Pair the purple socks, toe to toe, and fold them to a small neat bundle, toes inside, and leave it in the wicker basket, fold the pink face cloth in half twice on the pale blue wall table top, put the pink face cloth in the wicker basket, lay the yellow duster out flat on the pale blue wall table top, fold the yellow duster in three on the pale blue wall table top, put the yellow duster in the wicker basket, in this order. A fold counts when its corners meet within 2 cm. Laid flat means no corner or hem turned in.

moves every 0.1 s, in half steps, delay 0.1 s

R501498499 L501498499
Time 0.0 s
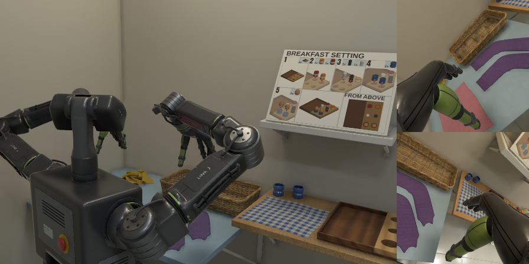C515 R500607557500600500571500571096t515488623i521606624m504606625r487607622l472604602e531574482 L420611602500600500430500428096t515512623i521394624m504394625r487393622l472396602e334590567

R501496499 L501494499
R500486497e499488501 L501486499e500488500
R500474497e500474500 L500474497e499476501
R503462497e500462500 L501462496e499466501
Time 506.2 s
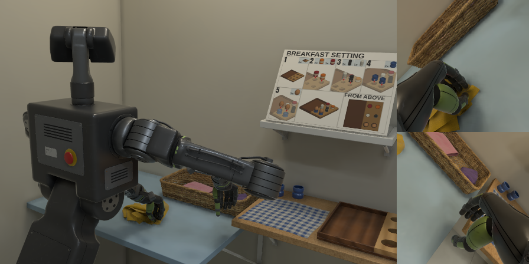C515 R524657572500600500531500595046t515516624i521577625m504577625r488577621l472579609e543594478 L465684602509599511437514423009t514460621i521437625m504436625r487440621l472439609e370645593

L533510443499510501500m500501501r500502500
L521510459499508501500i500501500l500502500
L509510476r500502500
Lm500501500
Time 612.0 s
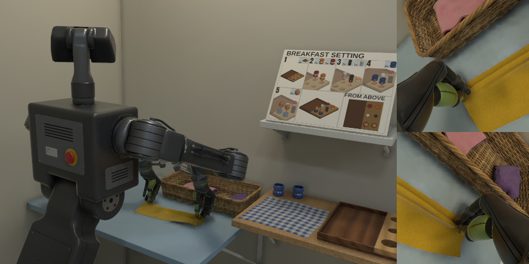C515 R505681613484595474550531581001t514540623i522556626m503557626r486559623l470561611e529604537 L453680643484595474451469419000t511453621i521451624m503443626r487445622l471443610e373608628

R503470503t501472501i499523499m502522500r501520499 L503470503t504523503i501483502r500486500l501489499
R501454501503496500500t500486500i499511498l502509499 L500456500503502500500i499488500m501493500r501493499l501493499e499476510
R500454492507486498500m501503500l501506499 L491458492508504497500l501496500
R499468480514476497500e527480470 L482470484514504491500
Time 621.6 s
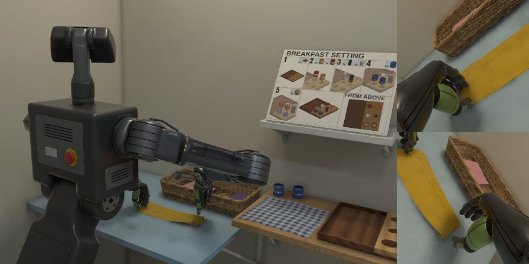C515 R505670602500600504496496600049t515515624i521578625m504578626r487579622l472581609e542599513 L445681631508599513446516417022t515471624i521435626m504434626r488434622l472432610e354616620

L499504499
L500502500
hold
L499500499
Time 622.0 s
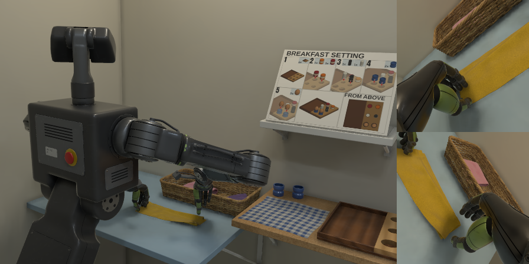C515 R505670602500600504496496600049t515515624i521578625m504578626r487579622l472581609e542599513 L445682631508599513447516417022t515471624i521435626m504434626r488434622l472432610e354616620

L499500499
L500502500
hold
L499500499
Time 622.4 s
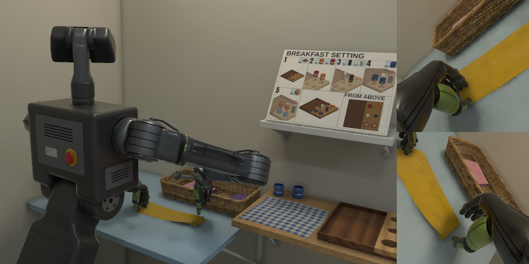C515 R505670602500600504496496600049t515515624i521578625m504578626r487579622l472581609e542599513 L445682631508599513447516417022t515471624i521435626m504434626r488434622l472432610e354616620

L499500499
hold
L499502499
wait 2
L500498503501500499500t501501500
L502496507504500496500
L503496508506500497500
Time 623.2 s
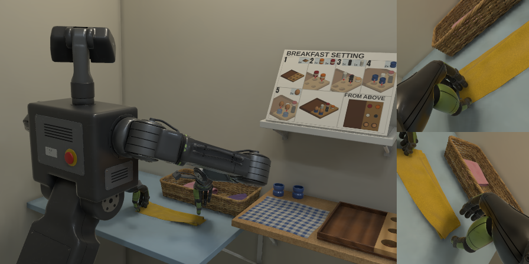C515 R505670602500600504496496600049t515515624i521578625m504578626r487579622l472581609e542599513 L445683631509599514447517417022t515471624i521435626m504434626r488434622l472432610e354617619

L503498508
L505500510501502499500
L503500511t499500500
L500500508
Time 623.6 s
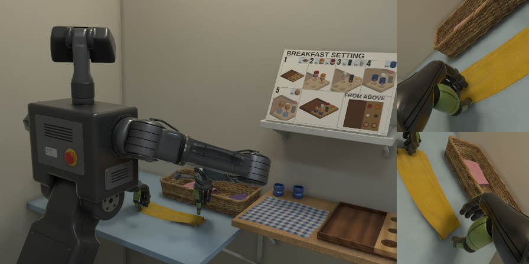C515 R505670602500600504496496600049t515515624i521578625m504578626r487579622l472581609e542599513 L446683633510598516446519418022t516472624i521435626m504434626r488434622l472432610e354617619

hold
L500500500
hold
hold
L499490499t500506501i500496500m500496500r500496500l500496500
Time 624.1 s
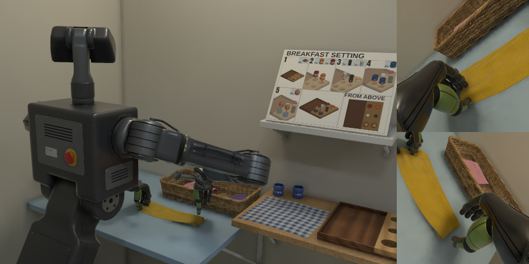C515 R505670602500600504496496600049t515515624i521578625m504578626r487579622l472581609e542599513 L447683635510598516446519418022t515471624i521435626m504434626r488434622l472432610e355616620

L499480501
L499480510496506502500t500504500
L498486517492512506500
L497492524489514509500t500499500
